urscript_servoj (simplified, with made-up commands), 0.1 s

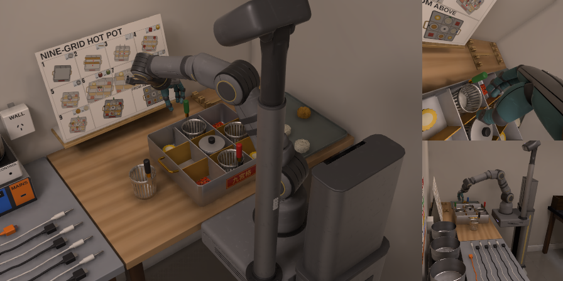R joints -21 24 -4 83 -38 79 90, 515 37 202, -12 -7 -99, 42 -91 1, 34, tips 12 16 105, 20 63 106, 6 62 106. Torso joints 519. Base. Camera -646 690 1109, 65 -44 -62, -58 -81 -3
servoj([-0.3670, 0.4163, -0.0632, 1.4451, -0.6570, 1.3711, 1.5714])
rq_move(148)
set_thumb([0.012, 0.016, 0.105])
set_index([0.020, 0.063, 0.106])
set_middle([0.006, 0.062, 0.106])
set_torso([0.519])
set_base([0.000, 0.000, 0.0000])

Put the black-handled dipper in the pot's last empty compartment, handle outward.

servoj([-0.4297, 0.1811, 0.0115, 1.7683, -0.7182, 1.1269, 1.4647])
set_thumb([0.012, 0.017, 0.105])
